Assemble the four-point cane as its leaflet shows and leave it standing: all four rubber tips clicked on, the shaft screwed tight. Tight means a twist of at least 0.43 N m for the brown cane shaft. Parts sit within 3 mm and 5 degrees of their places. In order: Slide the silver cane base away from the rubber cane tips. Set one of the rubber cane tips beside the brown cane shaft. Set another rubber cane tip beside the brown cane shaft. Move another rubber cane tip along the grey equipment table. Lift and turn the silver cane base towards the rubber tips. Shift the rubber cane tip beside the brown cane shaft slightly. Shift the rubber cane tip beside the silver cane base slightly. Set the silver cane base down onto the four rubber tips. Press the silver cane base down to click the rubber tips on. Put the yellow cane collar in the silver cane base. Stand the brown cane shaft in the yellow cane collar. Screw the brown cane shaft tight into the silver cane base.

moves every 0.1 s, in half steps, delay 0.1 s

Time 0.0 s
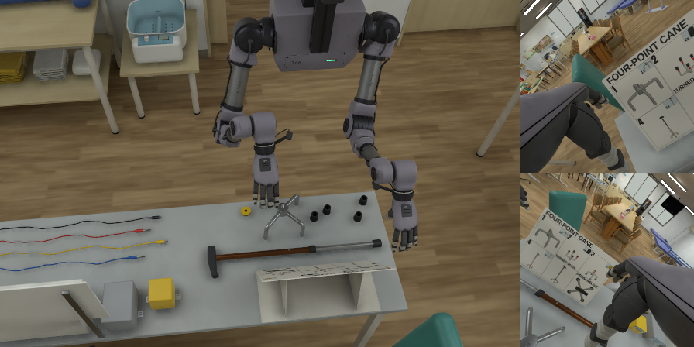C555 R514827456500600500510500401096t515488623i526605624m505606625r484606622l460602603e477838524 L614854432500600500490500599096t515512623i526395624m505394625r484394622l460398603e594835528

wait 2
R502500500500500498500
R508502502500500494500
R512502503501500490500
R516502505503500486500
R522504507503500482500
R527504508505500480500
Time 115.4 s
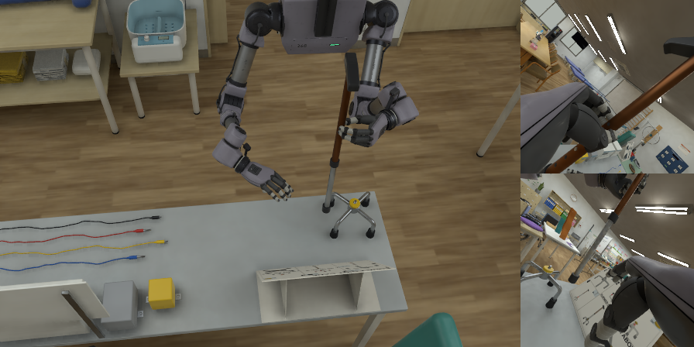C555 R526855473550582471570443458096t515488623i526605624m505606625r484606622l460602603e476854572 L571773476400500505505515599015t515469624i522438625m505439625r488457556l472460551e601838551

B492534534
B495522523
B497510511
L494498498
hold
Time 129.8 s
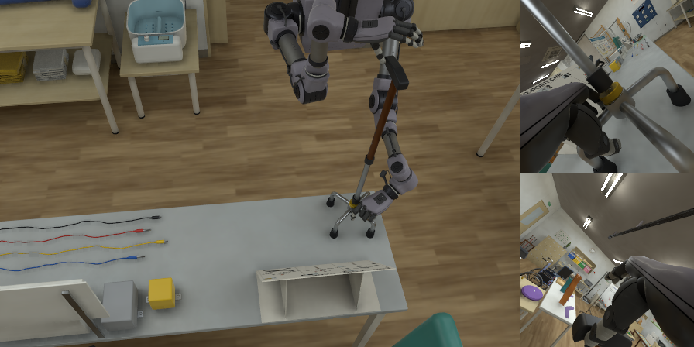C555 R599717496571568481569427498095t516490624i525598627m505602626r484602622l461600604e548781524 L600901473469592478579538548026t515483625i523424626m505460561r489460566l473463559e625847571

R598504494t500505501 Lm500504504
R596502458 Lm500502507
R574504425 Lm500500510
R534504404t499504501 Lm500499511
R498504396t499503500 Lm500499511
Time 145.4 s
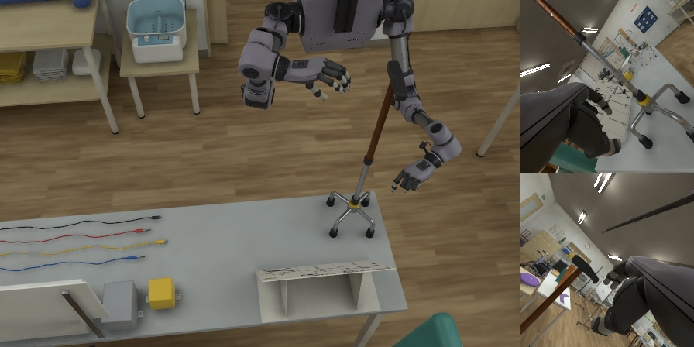C555 R553731472571567477568427495061t515509624i524585625m505585625r486586621l464585610e504787522 L633869483467587462578548541027t515483625i523424626m505459564r489460566l473463559e649854584

hold
hold
hold
hold
hold
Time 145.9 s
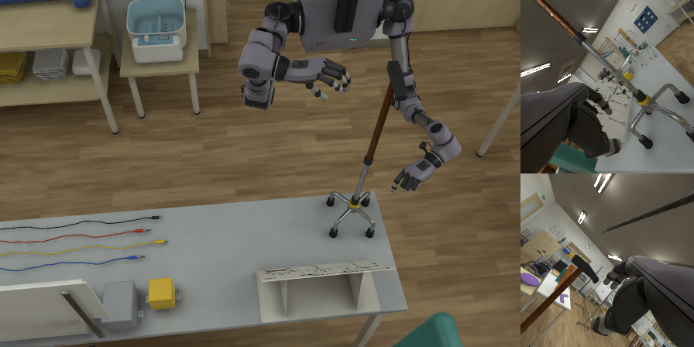C555 R553731472571567477568427495061t515509624i524585625m505585625r486586621l464585610e504787522 L633869483467587462578548541027t515483625i523424626m505459564r489460566l473463559e649854584

done
